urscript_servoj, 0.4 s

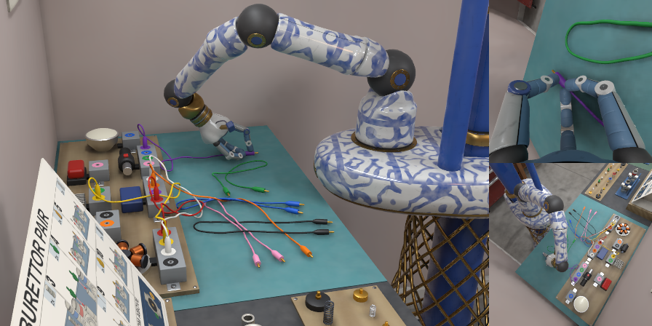R joints -13 65 -36 85 13 76 -38, 419 -134 823, -65 -16 -74, 72 18 -67, 15, tips 0 -29 147, 8 -5 138, -7 -5 138. Torso joints 538. Base. Camera 351 1390 1476, 4 -91 -41, -100 -4 1
servoj([-0.2308, 1.1310, -0.6304, 1.4789, 0.2276, 1.3341, -0.6547])
rq_move(228)
set_thumb([0.000, -0.029, 0.147])
set_index([0.008, -0.005, 0.138])
set_middle([-0.007, -0.005, 0.138])
set_torso([0.538])
set_base([0.000, 0.000, 0.0000])

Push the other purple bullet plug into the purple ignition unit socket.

servoj([-0.2410, 1.0985, -0.6340, 1.4883, 0.2186, 1.3560, -0.6532])
rq_move(254)
set_thumb([0.000, -0.012, 0.142])
set_index([-0.005, -0.003, 0.132])
set_middle([0.006, -0.003, 0.132])
set_base([0.000, 0.000, -0.0002])
